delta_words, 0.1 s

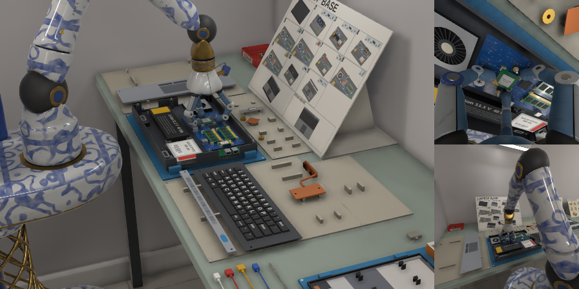R -56 824 1716, 0 100 -1, 36 -1 -93, 46, tips 0 -29 133, 29 17 133, -27 15 133. Base. Camera 832, -1 46 89, 100 3 0

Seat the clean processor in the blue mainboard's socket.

R right 0 tipaway 0 close 4t500500500i496498500m502499501 B500500500
